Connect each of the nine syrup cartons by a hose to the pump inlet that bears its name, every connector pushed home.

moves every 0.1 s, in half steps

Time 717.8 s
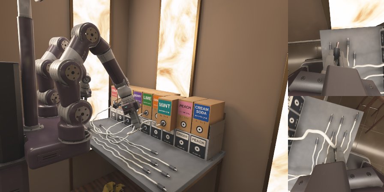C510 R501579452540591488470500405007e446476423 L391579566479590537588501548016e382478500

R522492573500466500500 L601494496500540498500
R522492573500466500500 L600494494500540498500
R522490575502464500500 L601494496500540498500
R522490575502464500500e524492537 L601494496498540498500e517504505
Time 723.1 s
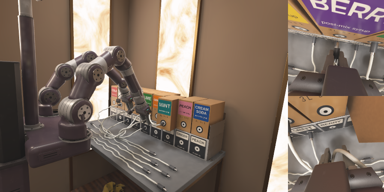C510 R513592514532590530569500427034e467492456 L485585562530591529569500428016e419494513

R485418472
R493424469502498498522
R504430463502496498500
R521442454502494498500
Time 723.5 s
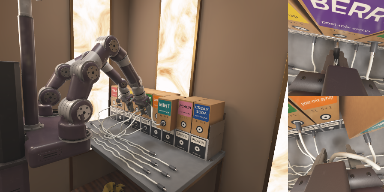C510 R513577507533589532570500429056e461482446 L485585562530591529569500428016e419494513

R536456448504492497500
R546474444504490497500
R550490445503490495500
R553506449503490495500
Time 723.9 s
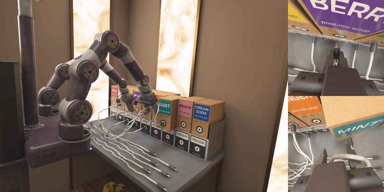C510 R522573497533587537575501433056e462479437 L485585562530591529569500428016e419494513

R551514451505492495500
R542514459505494495500
R530510471503494495500
R517506481
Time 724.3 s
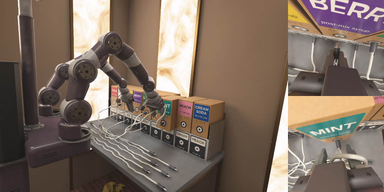C510 R530576490533585541577501436056e467481434 L485585561530591529569500428016e419494513

hold
R500500498500500498500
hold
hold
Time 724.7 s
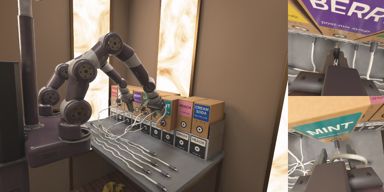C510 R531576489534585541577500437056e467482434 L485585562530591529569500428016e419494513

hold
R502500502
R507500507
R513498516
R516498522
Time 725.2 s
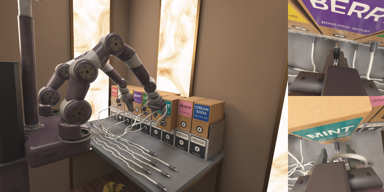C510 R533576490534585541577500437056e469482435 L485585561530591529569500428016e419494513

R518498525498502500500
R519498527498504500500
R519498529500506500500
R524494535502508498500
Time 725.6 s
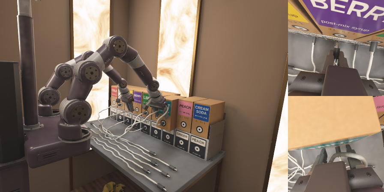C510 R535577495533586539576500436056e472484439 L485585561531591529569500428016e419494513

R531494542503508495500
R534498545503508495500
R501506504500500500500
R500500502500500500500
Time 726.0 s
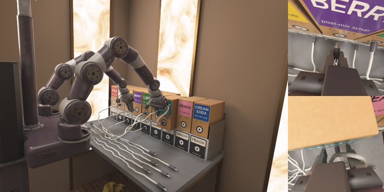C510 R536576497533586538576500435056e472485440 L485585561530591529569500428016e420495513

R500500500
hold
hold
hold
R502496502
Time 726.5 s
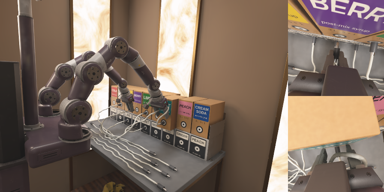C510 R536577497533586538576500435056e473485440 L485585562530591529569500428016e419494513

R503494504502502498500
R505492507504502497500
R510490511503504495500
R514490514503504495500
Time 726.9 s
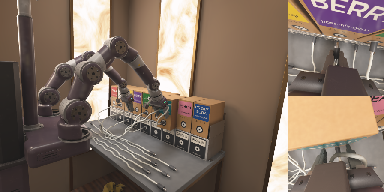C510 R536576497533586539575500434056e472485440 L485585561531591529569500428016e420495513

R517490519503506495500
R520492523
R522494525503506495500
R525496526503506495500
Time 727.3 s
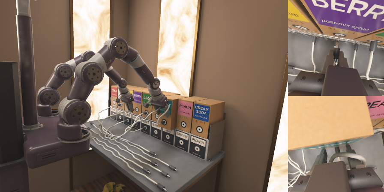C510 R537575499535585538574500432056e473485441 L484585561531591530569500428016e420495513

R525496526504508497500
R525494528
R502502502500500500500
R500502500
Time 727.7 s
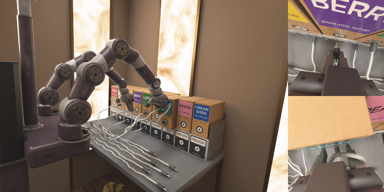C510 R539575501535586538573500431056e474486442 L485585561530591529569500428016e420495513

hold
hold
hold
R502498502
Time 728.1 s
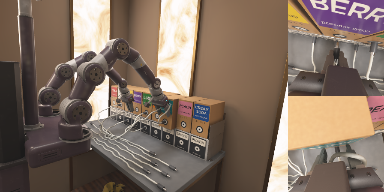C510 R539575501535586537573500431056e474486442 L485585562530591529569500428016e419494513

R503498504502500498500
R505494507503502495500
R510494511505502495500
R512492514507502493500
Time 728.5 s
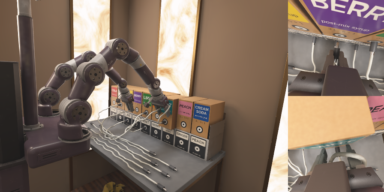C510 R539575502536585538573500431056e473486443 L485585561531591529569500428016e420495513

R517494518507504493500
R517494519507504493500
R519494519
R522496521505504495500
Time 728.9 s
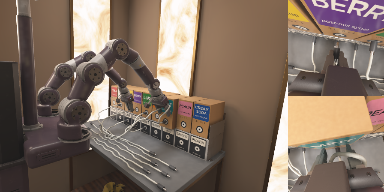C510 R540575503539583540572500430056e474486443 L485585561531591529569500428016e420495513

R522496521505504495500
R522494523505504493500
R520496521505504493500
R520494521
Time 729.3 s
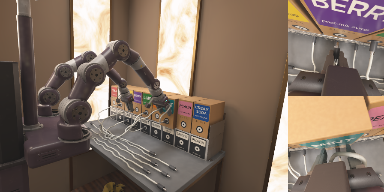C510 R542574506541581541571500429056e474487445 L485585561531591529569500428016e420495513

R521494519505504495500
R519496517
R517496516503502495500
R517496516503502495500
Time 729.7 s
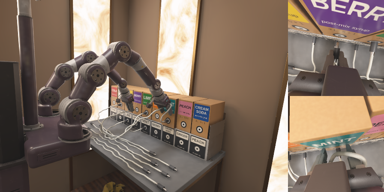C510 R544574508543580542570500428056e475488446 L485585561531591529569500428016e420495513

R519496517
R519496517
R521496519
R519498517
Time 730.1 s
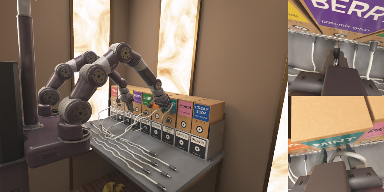C510 R546574511543580542570500428056e477490447 L485585561531591529569500428016e420495513

R517496516
R512496512
hold
R509498507
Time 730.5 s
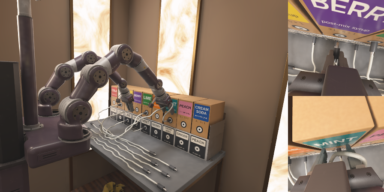C510 R547574512543580542569500428056e477491448 L485585561531591529569500428016e420495513

hold
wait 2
R504496501
R499496496
R488496488500502500500
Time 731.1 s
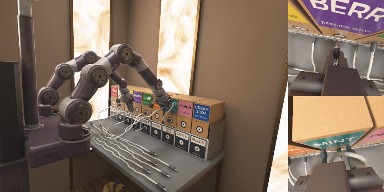C510 R547574512544579542569500428056e477490448 L485585562530591529569500428016e420495513

R474494476496500503500
R462486466491500508500
R457482460486500514500
R453478459481500519500
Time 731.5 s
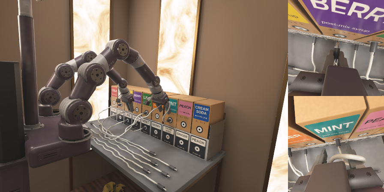C510 R539572505538585537569500428056e473486444 L485585561530591529569500428016e419494513

R451474457478500524500
R449472458478500524500
R449468458479500522500
R448464454481500517500
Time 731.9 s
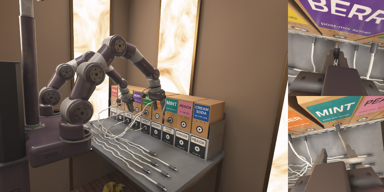C510 R531568499526593526569501428056e469482441 L485585562530591529569500428016e419494513

R450458451482502515500
R456460456484502513500
R466466467487502508500
R480476477489502506500
